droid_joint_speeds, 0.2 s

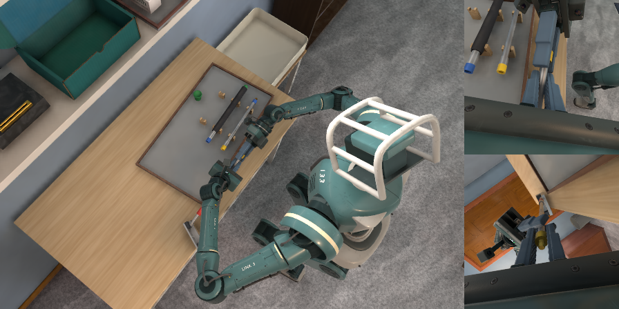R joints 41 31 -59 107 -83 41 61, 396 75 113, 0 95 -30, -32 -28 -90, 17. L joints 59 64 -77 118 -67 38 -61, 396 99 99, 10 -83 -55, -99 -4 -13, 10. Torso joints 296. Base. Camera 149 535 1420, 20 -32 -93, -78 -62 5

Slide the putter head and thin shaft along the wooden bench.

[-0.02, 0.00, 0.00, 0.01, -0.01, -0.03, 0.01, 0.72, 0.00, 0.00, 0.00, 0.00, 0.00, 0.00, 0.00, 1.00, 0.000, 0.000, 0.000, 0.00]
